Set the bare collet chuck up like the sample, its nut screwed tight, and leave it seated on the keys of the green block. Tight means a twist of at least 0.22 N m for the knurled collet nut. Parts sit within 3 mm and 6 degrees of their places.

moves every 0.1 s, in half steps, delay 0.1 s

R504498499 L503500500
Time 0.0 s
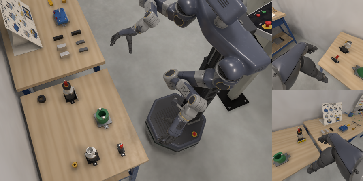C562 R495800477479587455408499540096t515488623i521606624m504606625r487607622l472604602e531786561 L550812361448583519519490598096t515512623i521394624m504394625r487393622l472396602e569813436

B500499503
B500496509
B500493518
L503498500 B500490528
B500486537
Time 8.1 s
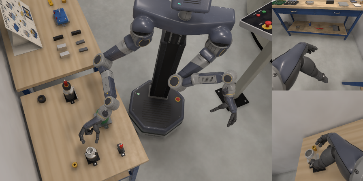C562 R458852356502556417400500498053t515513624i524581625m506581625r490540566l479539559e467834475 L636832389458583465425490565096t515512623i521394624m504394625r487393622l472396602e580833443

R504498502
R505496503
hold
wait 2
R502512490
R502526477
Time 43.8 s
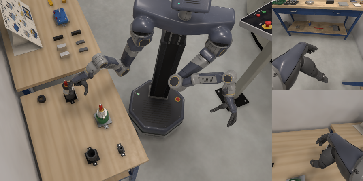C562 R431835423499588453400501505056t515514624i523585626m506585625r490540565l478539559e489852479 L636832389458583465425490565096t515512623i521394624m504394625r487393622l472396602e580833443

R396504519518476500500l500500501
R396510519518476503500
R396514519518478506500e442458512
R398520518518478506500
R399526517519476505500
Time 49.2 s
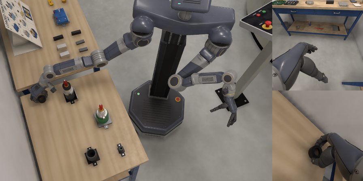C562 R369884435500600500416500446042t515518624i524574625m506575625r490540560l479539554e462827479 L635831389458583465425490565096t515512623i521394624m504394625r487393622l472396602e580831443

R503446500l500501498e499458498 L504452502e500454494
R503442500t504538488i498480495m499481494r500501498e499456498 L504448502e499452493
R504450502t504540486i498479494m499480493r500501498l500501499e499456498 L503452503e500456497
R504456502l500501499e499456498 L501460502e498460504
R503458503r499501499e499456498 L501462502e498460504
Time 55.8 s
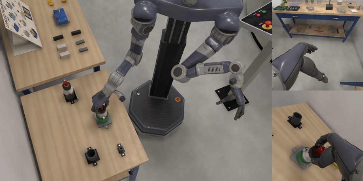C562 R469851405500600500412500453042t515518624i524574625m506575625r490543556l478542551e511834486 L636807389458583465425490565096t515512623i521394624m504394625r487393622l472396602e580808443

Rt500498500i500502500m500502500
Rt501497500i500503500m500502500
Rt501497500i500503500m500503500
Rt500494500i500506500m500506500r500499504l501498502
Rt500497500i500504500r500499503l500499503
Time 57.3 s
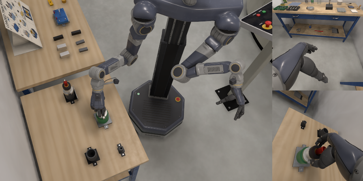C562 R470852405499600500515500401054t515512624i524581625m506581625r490541565l479540559e504833486 L636807389458583465425489565096t515512623i521394624m504394625r487393622l472396602e580808443

R503498503500402500500
R503498503500402500500
R501498502500402500500t500505500i499495500m500495500
R501498502502402499500
R501498502502422499500t500505500i500495500m500495500
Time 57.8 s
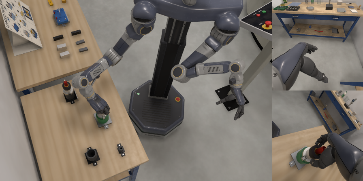C562 R469852405499600500588500453052t515513624i524580625m506580625r490541566l479540559e481822477 L635807389458583465425490565096t515512623i521394624m504394625r487393622l472396602e580808443

R501496502500460500500t500499500i500495500m500495500
Rt500504500i500497500m500498500
Rt501520496i499491498m500492497r500500498l500500499
Rt502535490i498484496m500486495r500500497l500500497
R503498503t503539487i498481495m500482493r500500497
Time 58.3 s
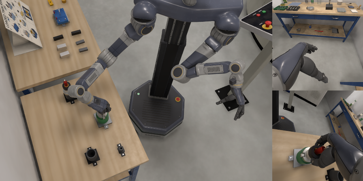C562 R469852405500600500599500487043t516517624i524575625m506575625r490541565l479540558e475816471 L636807389458583465425490565096t515512623i521394624m504394625r487393622l472396602e580808443

R504498502500518500500t503539487i498479495m500480493r500500497l501501498e503506513
R504498502498558501500r500500497l501501498
R503498503498586501500t505539487l501501498
R503498503500596500500r500500497l500500498
R504498502500598500500
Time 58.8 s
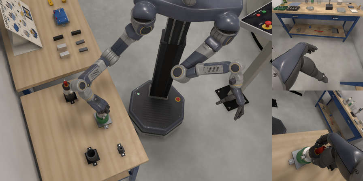C562 R469852405499600500583501444041t514518624i525574625m507575625r490541561l479541554e485824480 L635807389458583465425490565096t515512623i521394624m504394625r487393622l472396602e580808443

R503498500500598500500r500501497l500500498
R501498502500598500500
R503498503498598501500
R503498503498598501500t507539486r500501498l500501499
R504498502498596501500
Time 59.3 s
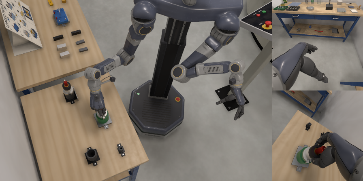C562 R469852405500600500505500400041t514518624i525574625m507575625r490541557l479541552e508834487 L635807389458583465425490565096t515512623i521394624m504394625r487393622l472396602e580808443

R504498502500596500500
R503498500501598502500
R503498500501598502500
R504498502500596503500
R503498500500578503500t503523495i498488498m499489497e464496478
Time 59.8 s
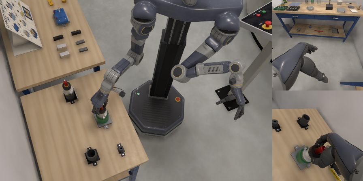C562 R469852405500600500423500436041t516519624i525575625m507575625r490542556l478542551e515835488 L636807389458583465425490565096t515512623i521394624m504394625r487393622l472396602e580808443

R503496500501542502500t500502500i500499500m500499500
Rt500499500i500501500m500501500
R503498500t500498500i500502500m501502500
R503498500500500500500t500497500i500503500m500503500
Rt500493500i500506500m500506500r500499502l500499501
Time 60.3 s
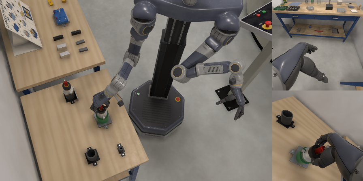C562 R469852405500600500409500459047t515516624i525578626m507578625r490542556l478542551e511834485 L636807389458583465425490565096t515512623i521394624m504394625r487393622l472396602e580808443

Rt500495500i499505500m500506500r500499504
Rt500498500i499502500m500502500r500497504l501498505
Rt500501500i499499500m500499500r500499506l500500504
R500500503l500499503
Rr500501503l500500502
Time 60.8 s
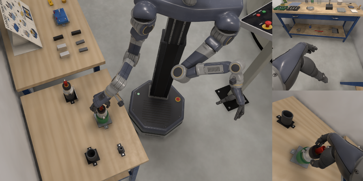C562 R469852405500600500409500459055t515511624i524582626m507582625r490540562l478540556e511834485 L636807389458583465425490565096t515512623i521394624m504394625r487393622l472396602e580808443

Rr500500502
Rr500500502l501500502
hold
R501500502500494500500
R501500502500462500500l500500501
R503500503500426500500
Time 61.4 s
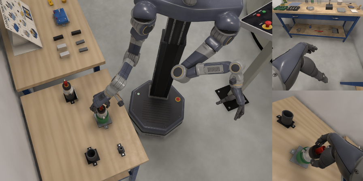C562 R469852405500600500411500454055t515512624i524581626m507582625r490540566l479540559e512834487 L636807389458583465425490565096t515512623i521394624m504394625r487393622l472396602e580808443

R501498504500406500500
R500496503498402501500
R498498501498402501500
R500500500500402500500
R501498502500402500500
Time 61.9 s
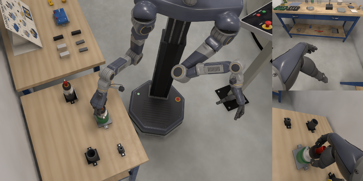C562 R469852405499600500469500405055t515512624i524581626m507582625r490540566l479540559e513834489 L636807389458583465425490565096t515512623i521394624m504394625r487393622l472396602e580808443

R500498503499402498500e415478485
R500498503500402497500
R501498504502402499500
R503498503500402500500
R501498502500402500500t500503500i500497500m500496500
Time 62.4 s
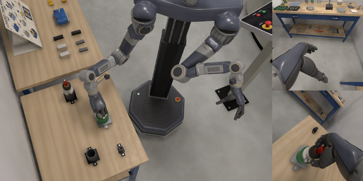C562 R469852405500600500565500424055t515512624i524581626m507582625r490540566l479540559e487826481 L635807389458583465425490565096t515512623i521394624m504394625r487393622l472396602e580808443

R503498500500402500500t500505500i500495500m500495500
R503498503500408500500t500505500i500495500m500495500
R503498503500440500500t500504500i500494500m500495500
R501498502500478500500t500499500i500494500m500499500
R503498503t500506499i500496499m500497499
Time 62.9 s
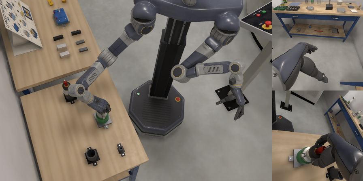C562 R469852405500600500599500486046t516515625i524576626m507576626r490540566l479540559e475816471 L635807389458583465425490565096t515512623i521394624m504394625r487393622l472396602e580808443

Rt500522496i499490498m499490497r500500498l500500498
Rt502537490i498483496m499484495r500500497
R501498502500504500500t503540487i498481495m499482494l501500497
R501498502500536500500t503540486i498478494m500480493r500500497e512516524
R503498500500574500500r500500497l501501498
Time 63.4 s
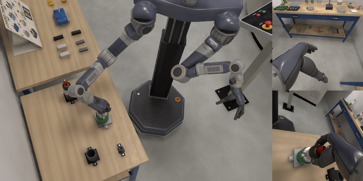C562 R469852405500600500598500483042t515518624i524575625m506575625r490540563l479540557e476817473 L635807389458583465425490565096t515512623i521394624m504394625r487393622l472396602e580808443

R504498502498594501500r500500497l500500498
R503498503498598501500r500500497l500500498
R501498502500598500500
R503498500500598500500r500501497l500501498
R501498502500598500500
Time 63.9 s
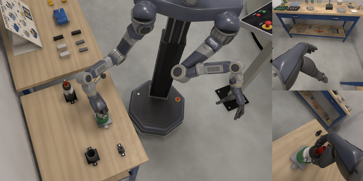C562 R469852405500600500549500413042t514518624i525574625m507575625r491540559l479540554e497830485 L636807389458583465425490565096t515512623i521394624m504394625r487393622l472396602e580808443

R501498502500596500500
R501498502500596500500t506540486m498479493r499501499l500501499
R501498502498598501500
R503498503498598501500
R503498503500598500500r500502499l500500499
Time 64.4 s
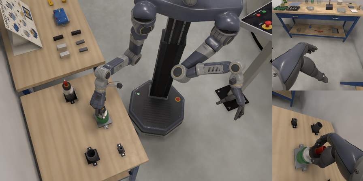C562 R469852405500600500460500408042t515518624i524574625m506575625r490541557l478542552e516835489 L636807389458583465425490565096t515512623i521394624m504394625r487393622l472396602e580808443

R501498502500598500500
R500498503500594500500t504532491i498482496m500483495e462496477
R500496503501562502500t501513498i499493499m500493499r500499500
R500496503501524502500t500499500i500501500m500501500l500500501
R503498503t500498500i500502500m499502500
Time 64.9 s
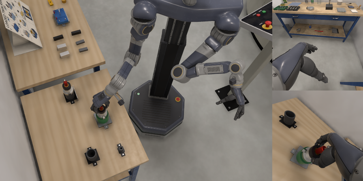C562 R469852405500600500410500457043t515517624i525575626m506575626r490543556l478542551e511834486 L635807389458583465425490565096t515512623i521394624m504394625r487393622l472396602e580808443

Rt500498500i500503500m500503500
Rt500497500i500504500m500504500
Rt500494500i499507500m500506500r500499504l500500501
Rt500496500i499504500m500504500l501498503
R501500502500474500500t500499500i499501500m500500499r500499507l501499503
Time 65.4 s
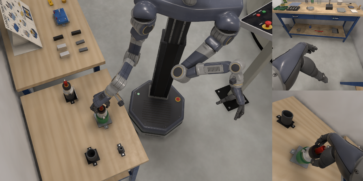C562 R469852405499600500409499459054t515512625i524581626m506581626r490541557l478542552e511834486 L636807389458583465425490565096t515512623i521394624m504394625r487393622l472396602e580808443

R501500502500434500500l501498505
R501498504500410500500t500501500r500500504
R500496503500404500500t500501500r500500502l500499504
R500498500500402500500r500500502l500500502
R500500500500402500500
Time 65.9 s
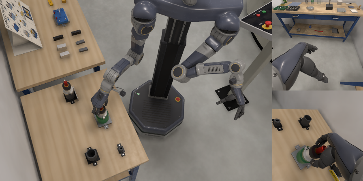C562 R469852405500600501455500411055t515512625i523582626m506581625r490540565l478539559e513834489 L636807389458583465425490565096t515512623i521394624m504394625r487393622l472396602e580808443

R501498502499402498500e433488491
R500498503499402498500
R500498503500402500500
R503498503500402500500
R503498503502402499500
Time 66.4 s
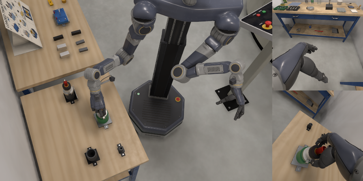C562 R469852405499600500536501407055t515512625i523582626m506581625r490540566l478539559e497831486 L636807389458583465425490565096t515512623i521394624m504394625r487393622l472396602e580808443

R501498502502402499500
R501498502500402500500t500505500i500496500m500496501
R501498502499402498500
R501496502500428500500i500495500m500495500
R501496502500468500500t500504500i500495500m500494500
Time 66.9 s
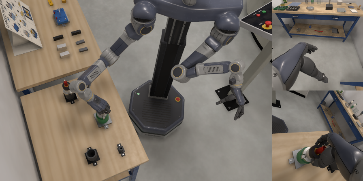C562 R469852405500600500598500480048t515515625i523578626m506578626r490540566l478539559e475816472 L635807389458583465425490565096t515512623i521394624m504394625r487393622l472396602e580808443

R503498503t500504500i500498500
Rt500508499i500496499m500497499
Rt502523495i499489498m500490497r500500497l501500498
Rt503537489i498482496m500483494
R503498503500526500500t504538487i498481495m500482493r500500497l501501497e507510518
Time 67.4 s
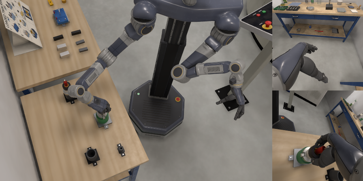C562 R469852405500600500599500487043t515518624i524576625m506575625r490540564l479539558e475815471 L635807389458583465425490565096t515512623i521394624m504394625r487393622l472396602e580808443

R504498502500566500500t504539486i498478494m500479492r500500497
R504498502500590500500i498478495m500479493r500500497l500500498
R503498503500598500500r500500497l500500498
R503498503498598501500t505540486r500500497l500500498
R504498502498598501500
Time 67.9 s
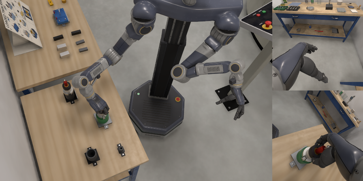C562 R469852405500600500575500434041t514519624i524575625m506575625r490540560l479540555e485825481 L635807389458583465425490565096t515512623i521394624m504394625r487393622l472396602e580808443

R503498500500598500500t506539486r500501498l500501498
R503498500500598500500
R504498502498598501500
R504498502498598501500t507540486r499501498l500501499
R503498500501598502500
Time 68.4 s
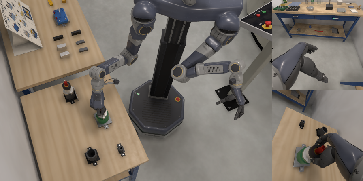C562 R469852405500600500483500402041t514519624i525575625m506575625r490541557l478541552e512834489 L635807389458583465425490565096t515512623i521394624m504394625r487393622l472396602e580808443

R503498500501596502500
R504498502500596503500
R504498502500598503500t505538487i497480495m499481493r500501500e470498483
R503498500498574501500t502519496i498490498m500490497
R501498502500534500500t500499500i501500500m501500500r500499500
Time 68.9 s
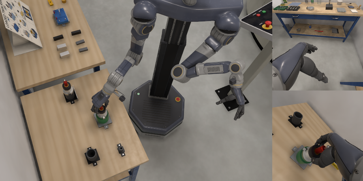C562 R469852405500600499412500452041t515519624i524575626m506575625r490542556l478542551e512834487 L636807389458583465425490565096t515512623i521394624m504394625r487393622l472396602e580808443

Rt500498500i500501500m501502500r500499500
R503498500t500498500i500503500m500503500
R503498500t500497500i500504500m500503500
Rt500493500i500507500m500507500r500499502l500499502
Rt500495500i499504500m500505500r500499504l501498503
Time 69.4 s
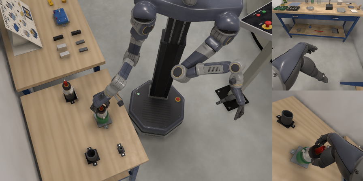C562 R469852405500600500409500459050t515514625i525580626m506579626r490541556l478542551e511834486 L636807389458583465425490565096t515512623i521394624m504394625r487393622l472396602e580808443

R501498502501482502500t500498500i499500500m500501500l501497504
R501498502500442500500t500501500r500500506l501499505
R501500504500412500500
R501498504498404501500t500501500r500500504l500500503
R500498503498402501500
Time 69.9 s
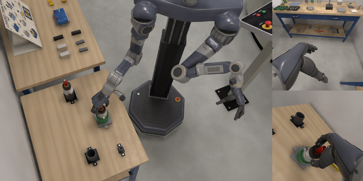C562 R470852405500600501437501422055t515511625i524581626m506581626r490540564l479539558e515835489 L636807389458583465425490565096t515512623i521394624m504394625r487393622l472396602e580808443

R498498501500402500500l500500501
R500498500500402500500t500501500r500500501
R501498502499402498500e417482488
R500498503499402498500
R501498504500402500500
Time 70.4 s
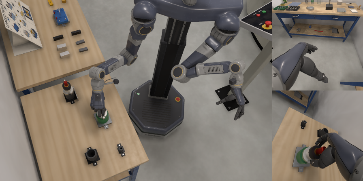C562 R469852405499600500515500401054t515512625i524581626m506581626r490540566l479539559e503832487 L636807389458583465425489565096t515512623i521394624m504394625r487393622l472396602e580808443

R503498503502402499500
R501498502502402499500
R501498502500402500500t500505500i500495500m500495500
R501498502500402500500
R501498502500422500500i500495500m500494500
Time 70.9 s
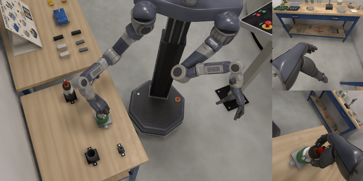C562 R469852405499600500588501453052t515513625i524580626m506580626r490540566l479539559e480821478 L635807389458583465425490565096t515512623i521394624m504394625r487393622l472396602e580808443

R503498503500460500500t500504500i500494500m500498500
R503498503t500505499i500496499m500497499
Rt501521496i499490498m500490497r500500498l500500498
Rt503535490i498483496m499484495r500500497l501500497
Rt504539487i498480495m499482494r500500497
